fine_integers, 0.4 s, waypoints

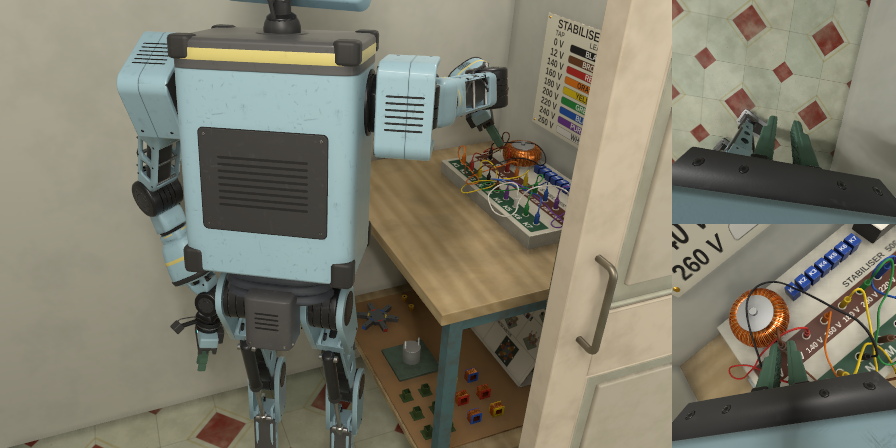R 605 -456 937, 3 -56 -83, -100 -5 0, 10. L 34 288 474, -15 21 -97, 88 47 -4, 20. Base. Camera -1139 -349 1682, 84 18 -52, 20 -98 -2
60490,-45557,93722,19343,-18375,5930,1027,3407,28849,47358,-15006,-24767,-1490,2033,0,0,0

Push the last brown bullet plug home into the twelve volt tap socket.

58499,-42144,96901,19334,-18371,5915,0,3383,28827,47355,-15004,-24760,-1486,2033,21,10,-3
